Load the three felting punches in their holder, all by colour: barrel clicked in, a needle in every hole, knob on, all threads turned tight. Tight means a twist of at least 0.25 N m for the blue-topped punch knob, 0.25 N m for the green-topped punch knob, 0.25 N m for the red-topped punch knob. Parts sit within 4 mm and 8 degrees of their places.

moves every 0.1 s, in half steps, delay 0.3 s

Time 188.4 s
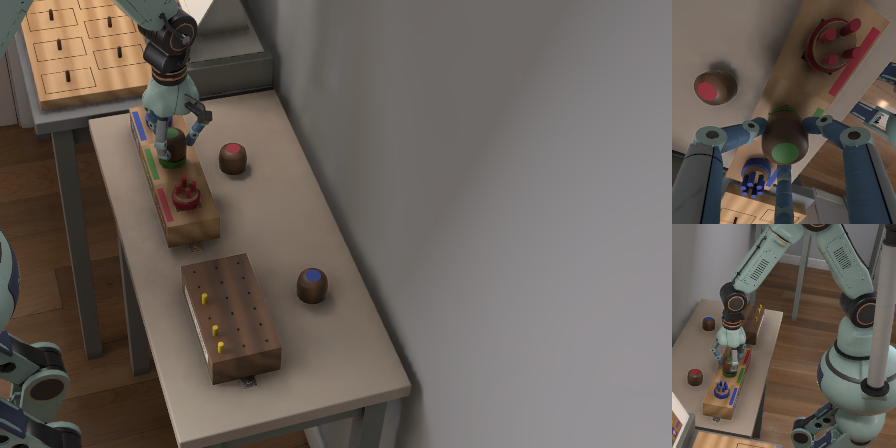C546 R457829610500600500404500472046t500471646i527516646m472516646e417699573

R500506498498608500500
R500506500498608500500
R500506500500606500500
R500506500500608500500
R500506500500610500500
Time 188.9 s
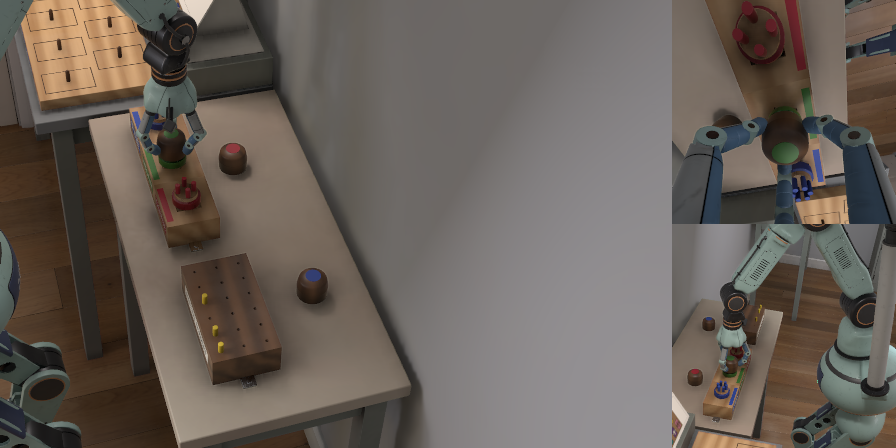C546 R457829610500600500414500550046t500471646i527516646m473517646e417699573

R500506500500608500500
R500506500500606500500
R502506500498608500500
R502506500498606500500
R500506500500608498500
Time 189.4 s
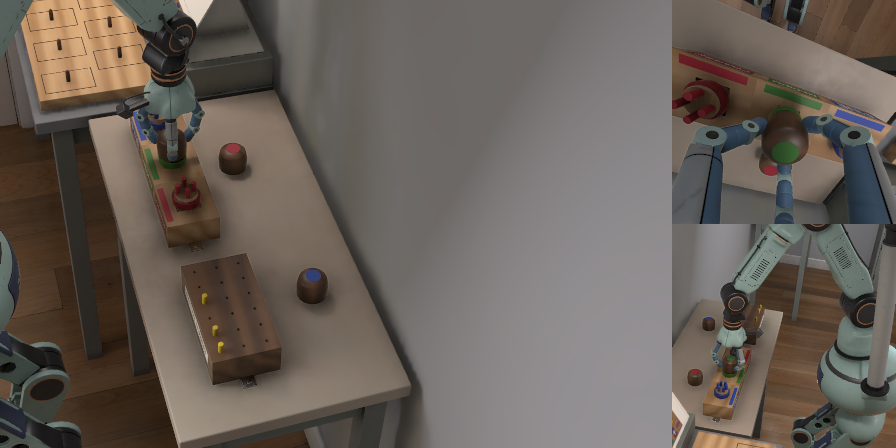C546 R456829610500600500496500600046t500471646i527516646m473517646e417699573

R500506500500608498500
R502506500500606500500
R502506500498606500500
R502506500498608500500t500516494i478489491m518487492
R502506500500608500500
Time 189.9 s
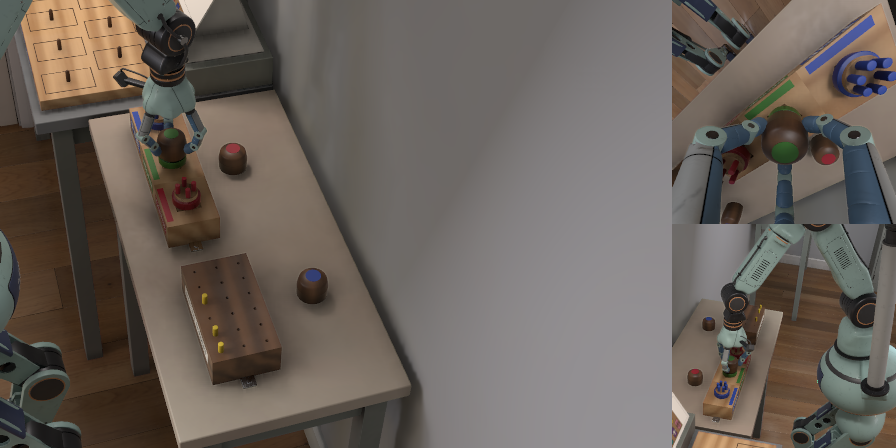C546 R456829610500600500581500558046t500470646i528515646m473517646e417699573

R502506500500606498500
R500506500498606500500
R500506500498610500500
R502506498498608500500
R502506498500606500500
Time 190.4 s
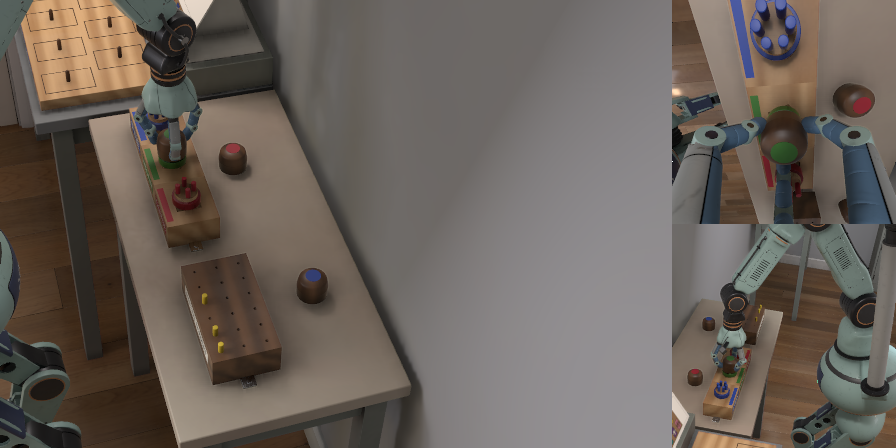C546 R456830610500600500593500464046t500470646i527515646m472515646e417699573

R500506500500606500500
R500506500498608500500
R502506500498608500500
R502506500498608500500
R500506498498600500500
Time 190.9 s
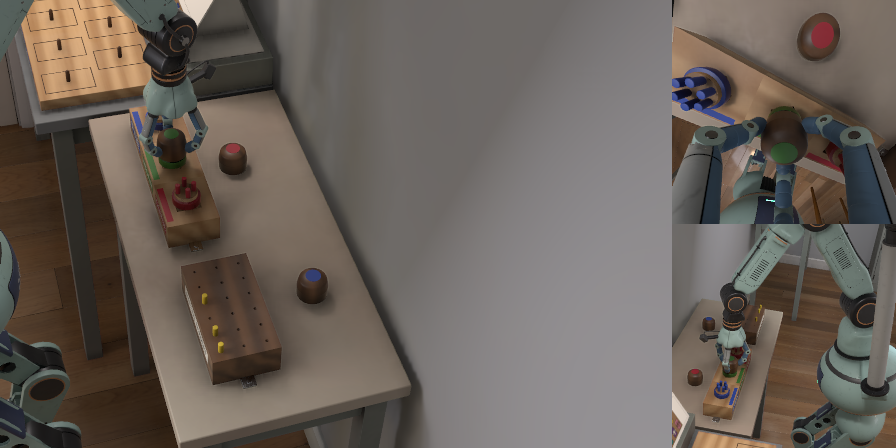C546 R456830610500600501520501402046t500470646i527516646m472515646e417699573

R500506500498562500500
R500504500500524500500i480488492m521489492
hold
hold
R500506500t500512496i485491495m515491495
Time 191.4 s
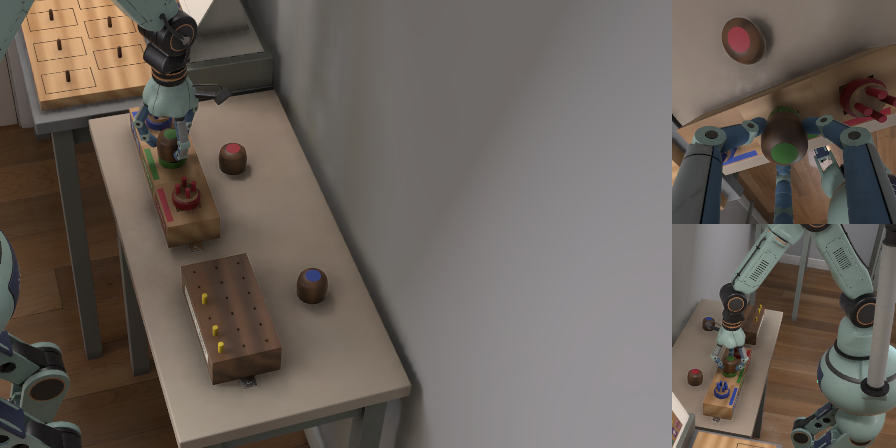C546 R457830610500600500446500416046t500470646i526516646m472516646e418699573

Rt500504499i495497499m505497499
Rt500499500i501500500m499500500
Rt500497500i502501500m497501500
Rt500495500i504502500m496502500
hold
Rt500497500m499501500
Rt500498500i502501500
R500500500500494500500t500498500
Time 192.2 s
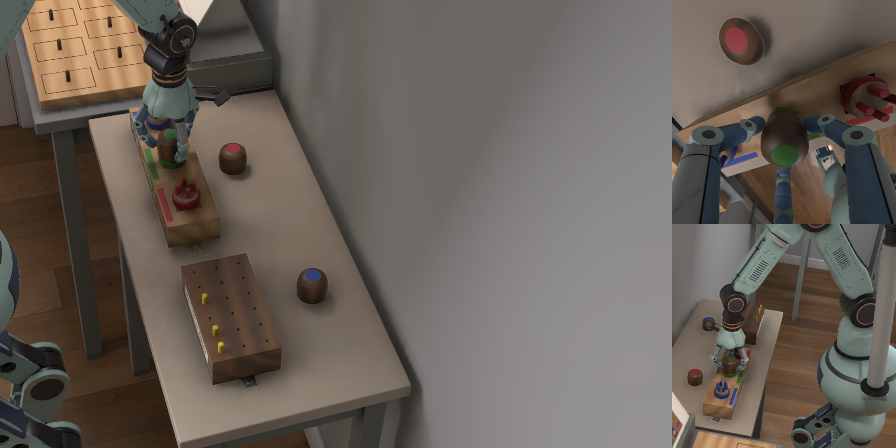C546 R457830610500600500445500417052t500467646i529517646m469517646e418699573

R500498500500454500500
R500498500500412500500
R500498500500394500500
R500498500500390500500
R498498500500390502500
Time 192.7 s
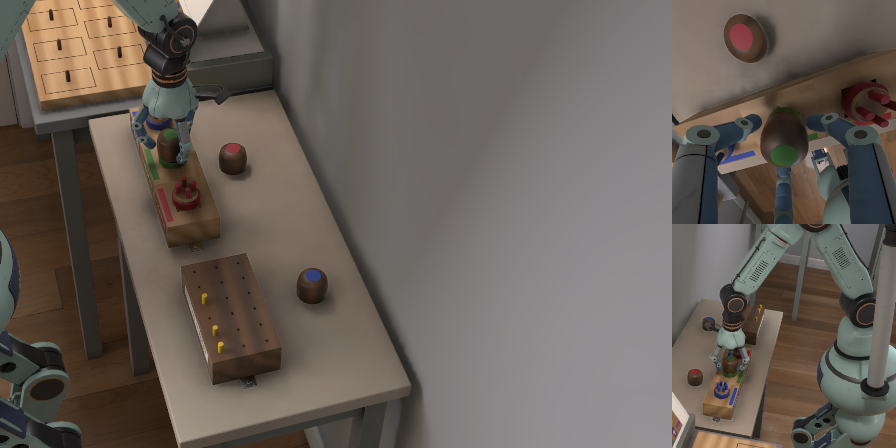C546 R457830610500600500457500409058t500463646i532519646m468518646e418699573

R498498500500388502500
R500498500500388500500
R500498500500390500500
R498500498500392502500
R500500498500390502500
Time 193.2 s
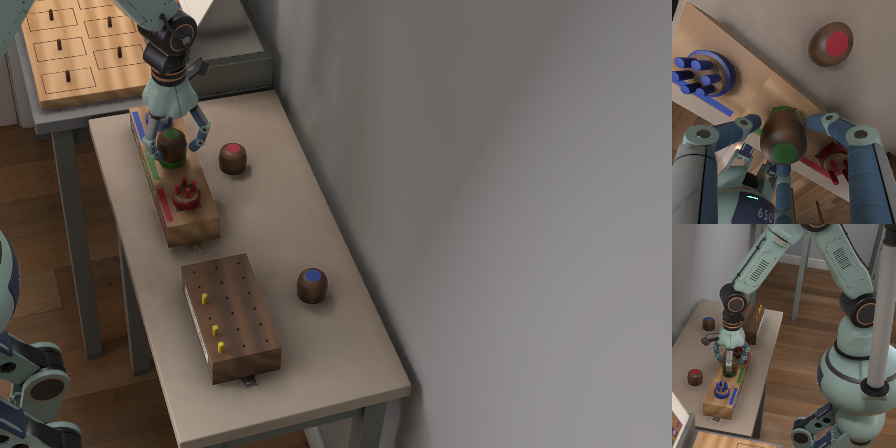C546 R456830610500600500555500417058t500462646i532519646m468518646e417699573

R500500498502390502500
R500500500502388500500
R500500500500390500500
R500500500500390500500
R502500500500390502500
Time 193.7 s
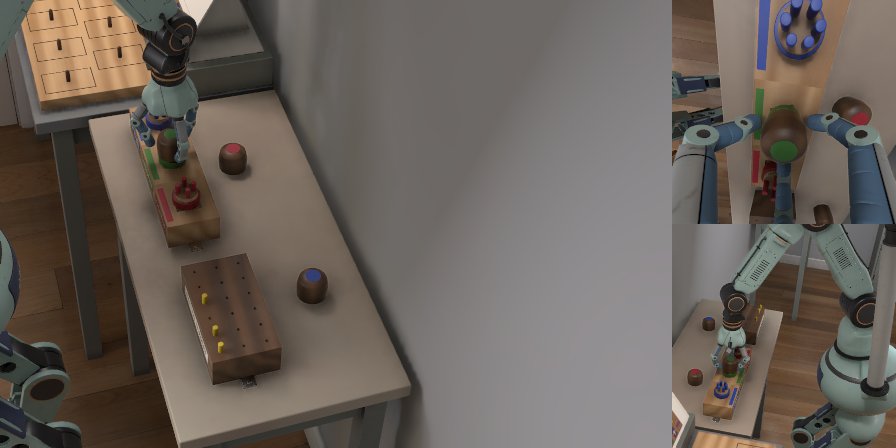C546 R456830610500600500600500505058t500462646i532519646m468518646e417699573

R502500498500392502500
R500500498500390500500
R500500500500390500500
R500500500500392500500
R502502500500390500500
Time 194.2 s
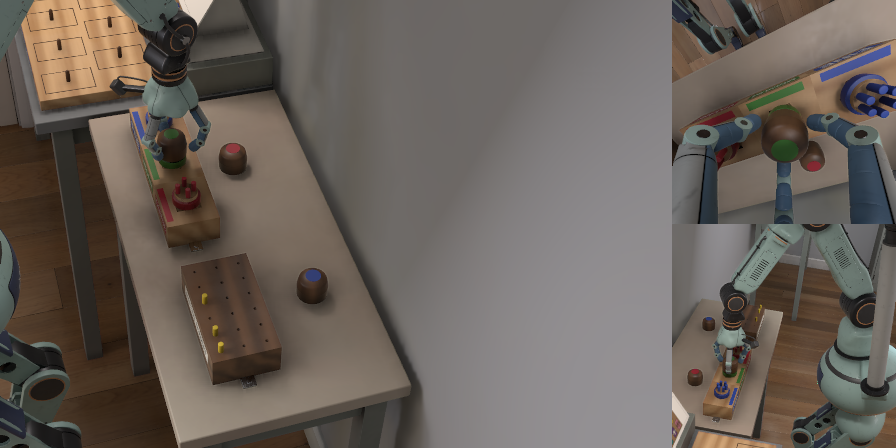C546 R457829610500600500547500589059t500462646i532519646m468518646e417699573

R502500500500388502500
R500500502500390502500
R500500502500390500500
R500500500502390500500
R500500500500390500500
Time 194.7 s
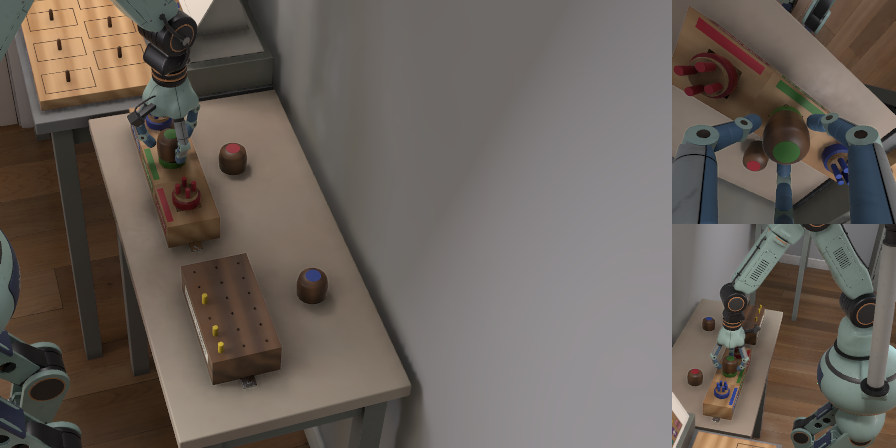C546 R457830610500600500447500585059t500462646i532519646m468518646e417699573

R500500500500390500500
R500500502500390502500
R500500500500396502500
R500500500500434500500
hold
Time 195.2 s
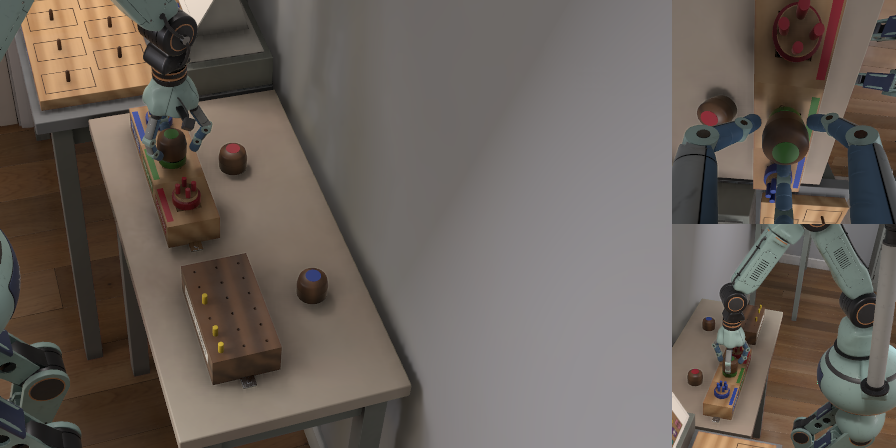C546 R457830610500600500400500498059t500462646i532519646m468518646e417699573

hold
hold
Rt500504500i496497500m503498500
hold
Rt500504500m503498500
Rt500504500i496498500m500500501
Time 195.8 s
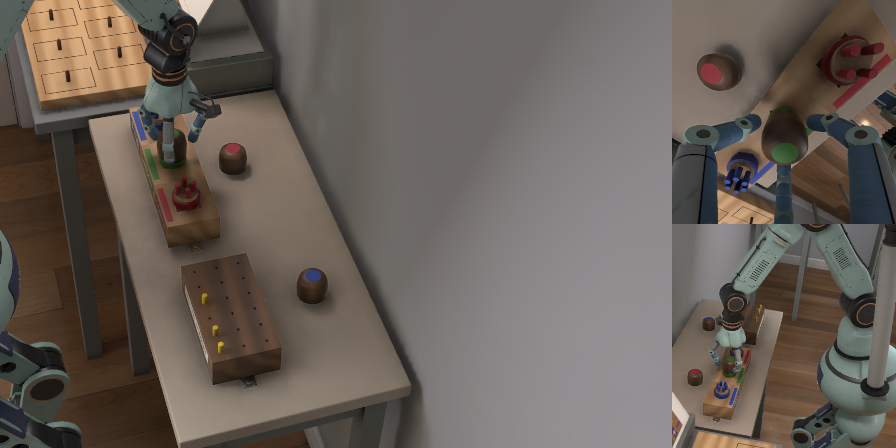C546 R457830610500600500413500450059t500462646i532519646m468518646e417699573

Rt500504500i496498500m499501500
Rt500504500i501500500m499501500
Rt500502499i497498499m504498499
Rt500508498i488493496m512493497
Rt500513495i480489492m519489493
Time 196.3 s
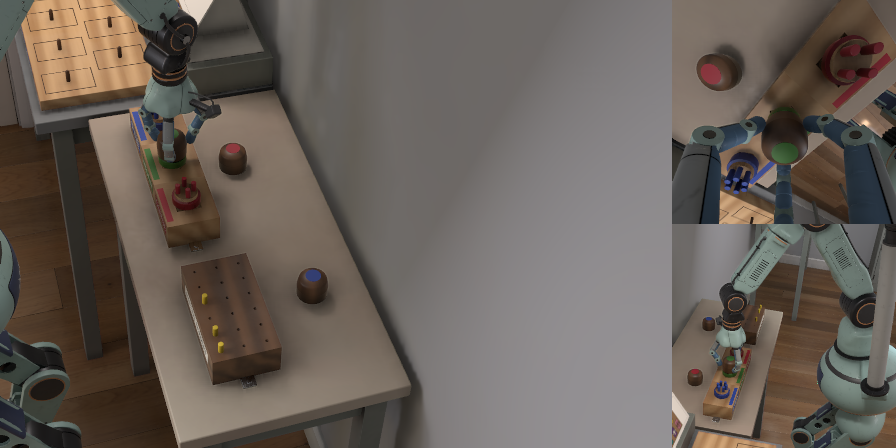C546 R457829610500600500413500451050t500469647i529517647m469518646e417699573

Rt500516494i478487491m521489492
R500500500500524500500i479488491
R500502500500568500500
R500502500500600500500
R500502500500608498500
R500502500500610498500
R500504500500610500500
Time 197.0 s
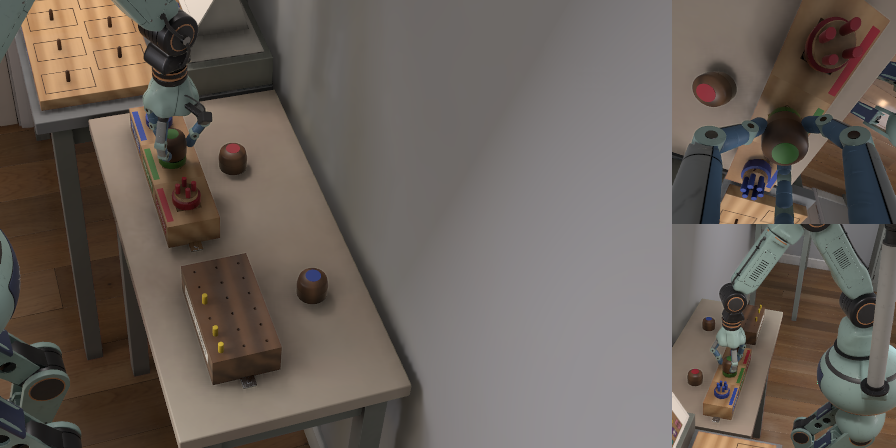C546 R457830610500600500402500482046t500471646i527515646m472517646e418699573

R502504500500610500500
R500504500500610500500
R500504500500610498500i479489491m518488493
R502504500498612500500
R502504500498610500500
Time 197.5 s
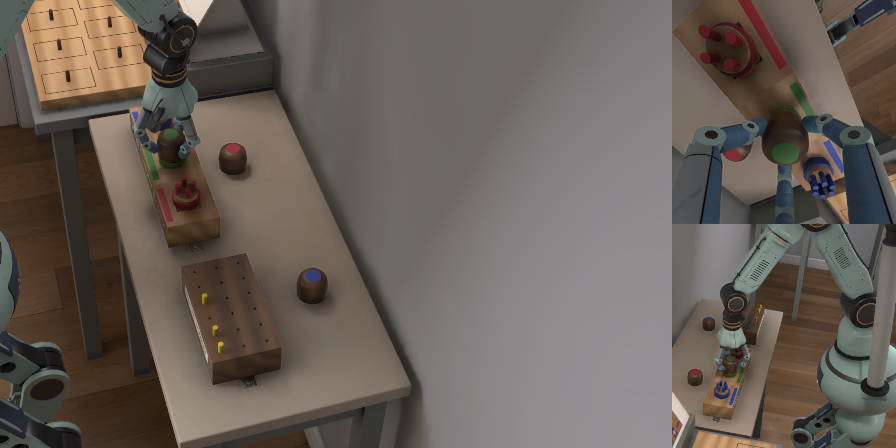C546 R456830610500600500434500575046t500471646i528515646m472517646e418699573

R502504500500610498500
R502504500500610498500
R502504500500610500500i478491491m517488493
R502504500500610500500
R502504500498610500500
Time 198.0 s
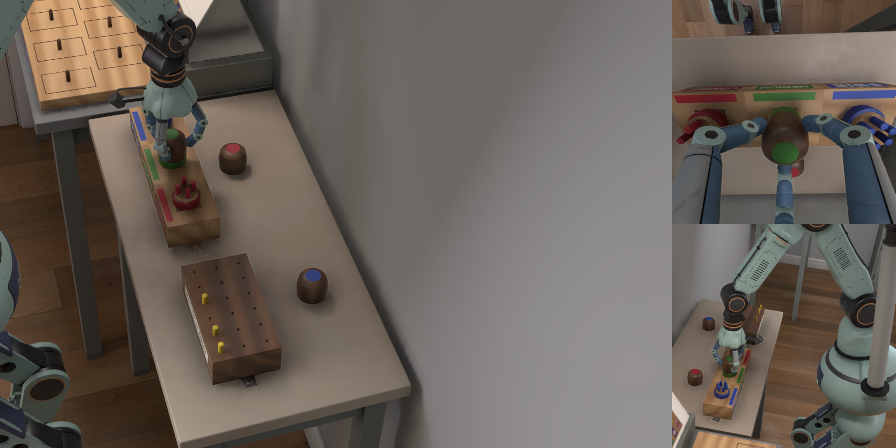C546 R456830610500600500532500595046t500471646i528515646m473517646e417699573

R502504500498610500500
R502504500498612498500
R502504500500610498500
R502504498500608500500
R502504498500610500500
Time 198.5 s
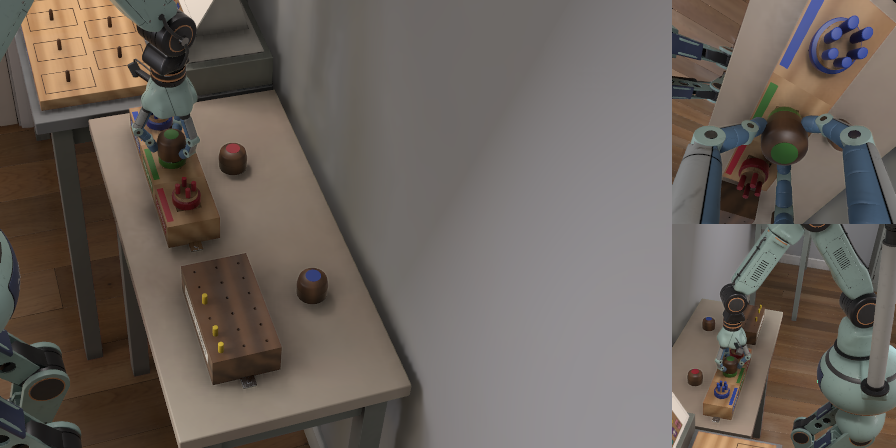C546 R456830610500600500598500521046t500470646i528515646m472516646e418699573

R502504498498610500500
R502504498498610500500
R502504498500610500500
R500504498500612500500
R500504498498608500500
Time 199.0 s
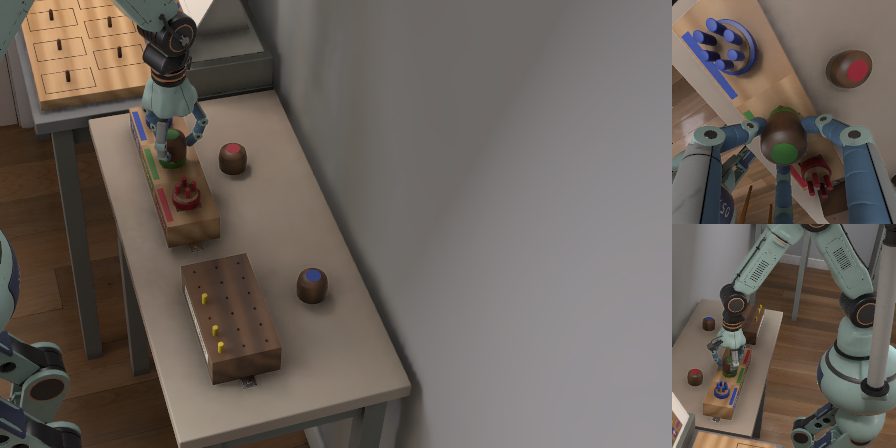C546 R456830611500600500568500427046t500470646i527515646m472515646e418699573

R500504498498610500500
R500504500498612500500
R500504500500586500500
R500504500500542500500
hold
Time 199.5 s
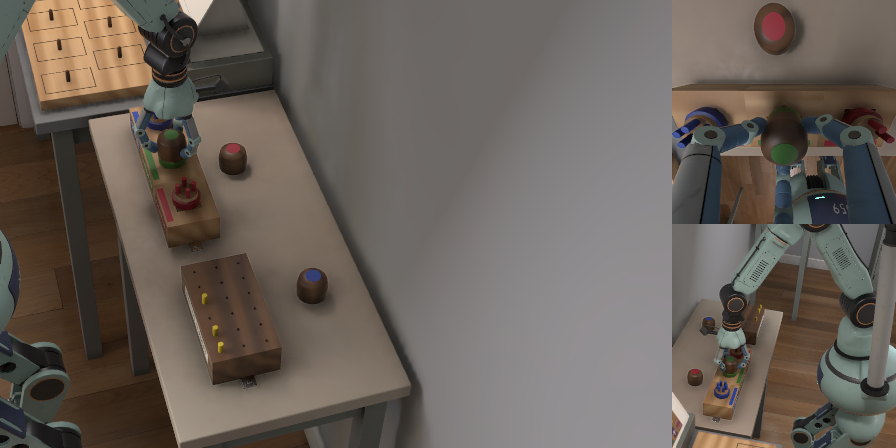C546 R457830610500600500471500404046t500470646i527515646m471516646e418699573

hold
Rt500511497i484492495m515491495
Rt500504499i495497499m505497499
Rt500499500i501500500m499500500
Rt500497500i502502500m497501500
Rt500496500i503502500m497502500
hold
Rt500497500m499501500
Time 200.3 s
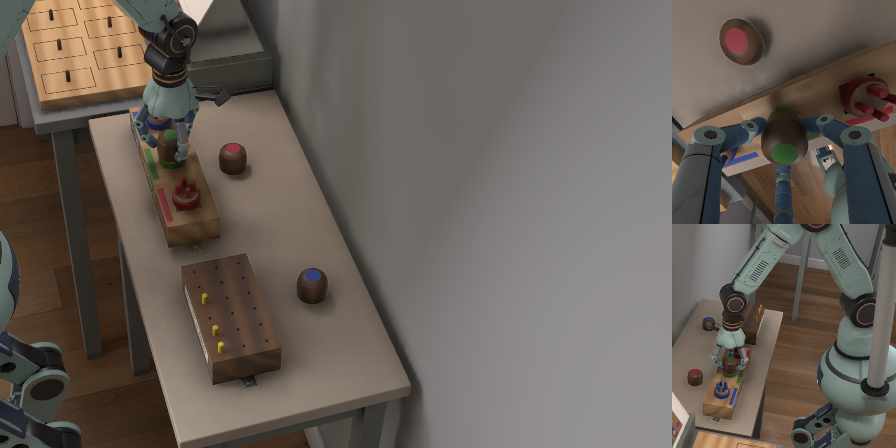C546 R457830610500600500445500417048t500469646i528516646m470516646e418699573

Rt500498500i502501500
R500500500500492500500t500498500
R500498500500454500500t500498500m500501500
R500498500500412500500
R500498500500394500500
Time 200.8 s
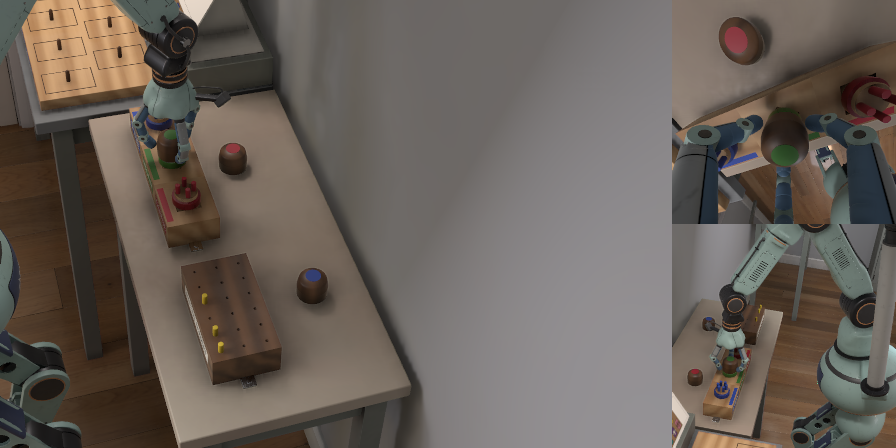C546 R457831610500600500446500416056t500464646i531518646m468518646e418700574

R498498500500390500500
R498498500500388500500
R498498500500388500500
R500500500500390502500
R500500500500390502500
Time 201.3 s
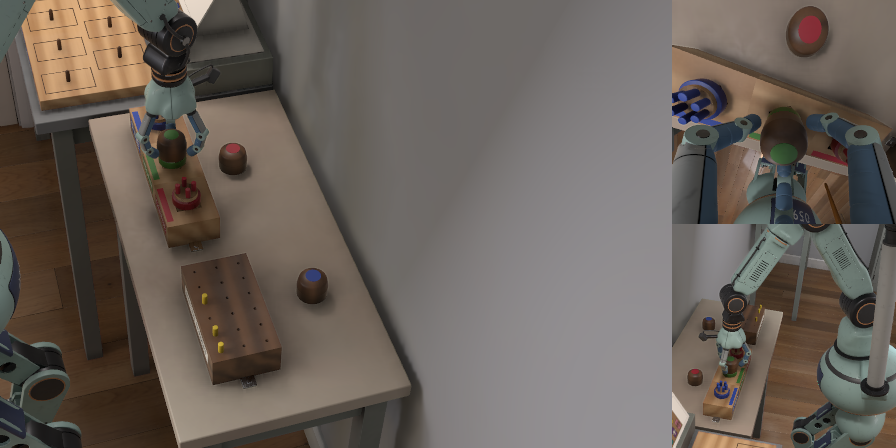C546 R456830610500600500527500404058t500462646i532519646m468519646e418699573

R500500498502390502500
R500500498502388500500
R500500498500388500500
R500500500500390500500
R500500500500390502500
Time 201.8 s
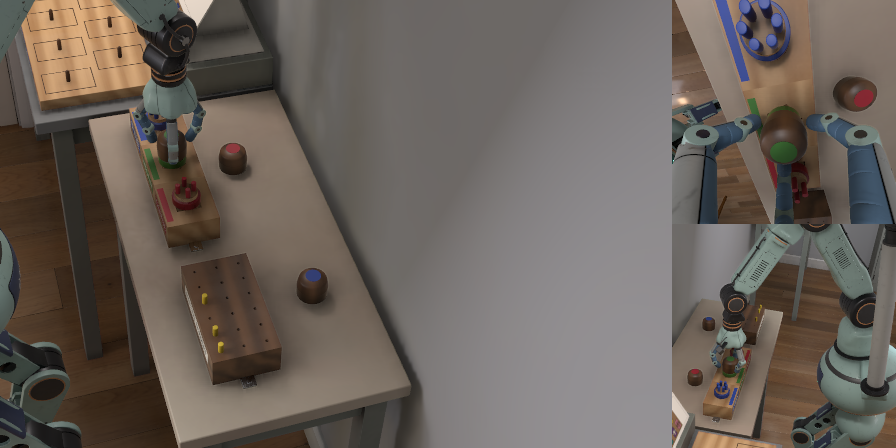C546 R456830610500600500597500475058t500462646i532519646m468519646e418699573

R500500500500390502500
R502500500500390500500
R502500500500388500500
R500500500500390500500
R500500498500390502500
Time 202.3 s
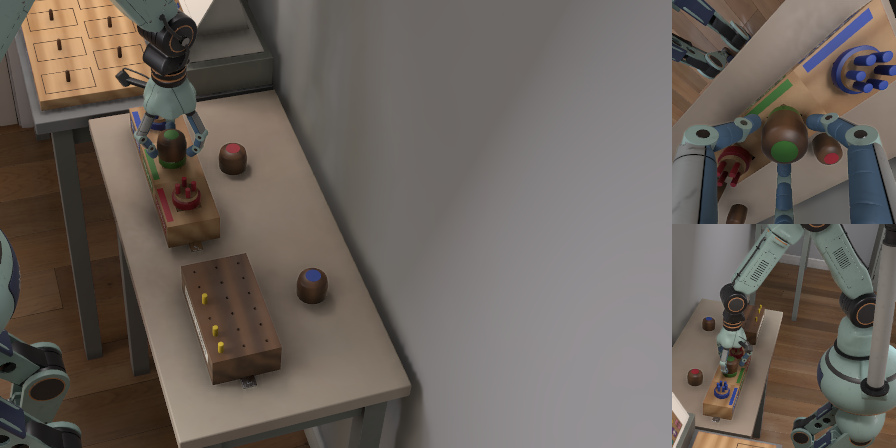C546 R456830610500600500571500570058t500462646i532519646m468519646e418699573

R500500498500390502500
R502500500500390500500
R502500502500390500500
R500500502500390500500
R500500500500390502500
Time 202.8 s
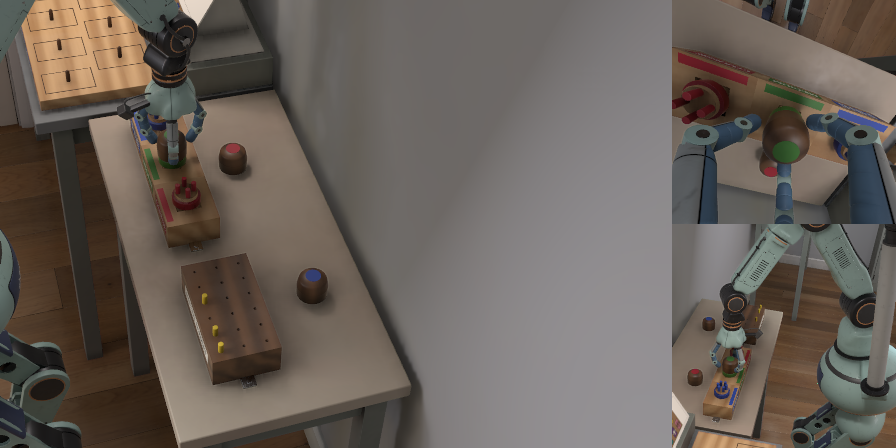C546 R457830610500600500475500597058t500462646i532519646m468519646e418699573

R500500500500390502500
R500500500502390500500
R500500500502390500500
R500500500500392500500
R500500502500396500500
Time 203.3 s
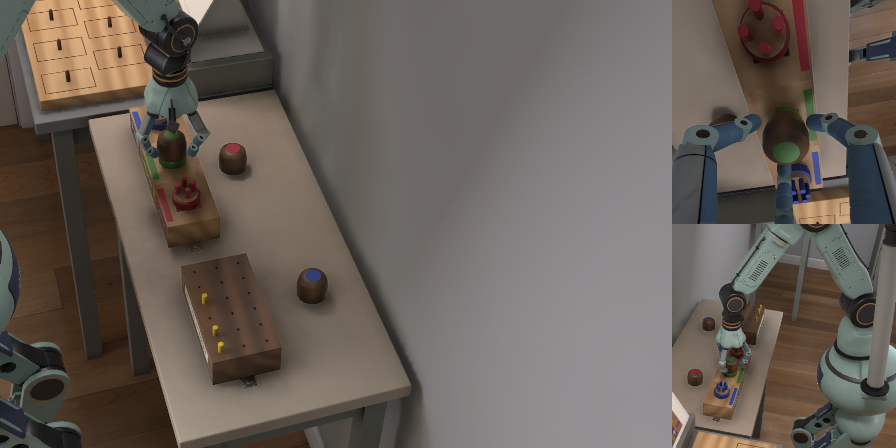C546 R457830610500600500404500528058t500462646i532519646m468519646e418699573

R500500502500436500500
R500500500500478500500
R500500500500496500500
hold
Rt500504500i496498500m504498500
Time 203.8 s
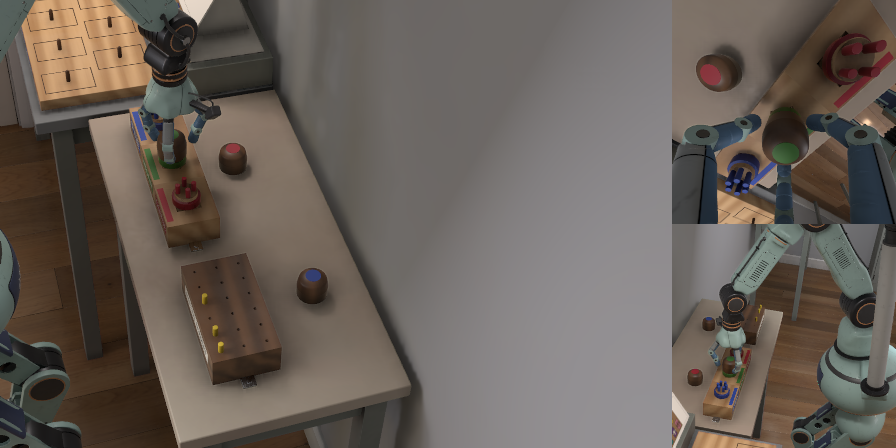C546 R457830610500600500413500450058t500462646i532519646m468519646e418699573

hold
Rm504498500
Rt500504500i501500500m499500500
Ri501500500m499500500
Rt500504500
Rt500504500
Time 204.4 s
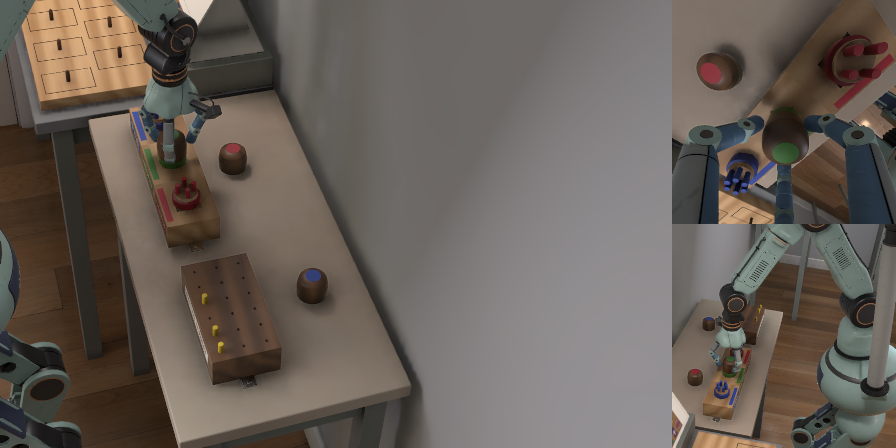C546 R457830610500600500413500450052t500466646i530517646m470518646e418699573

Rt500502500i495497499m505497499
Rt500508497i487493496m513492496
Rt500514494i480489492m520488492
R500500500500508500500t500515494i480489492m520489492
R500500500500546500500
R500502498500588500500
R500502498500606500500
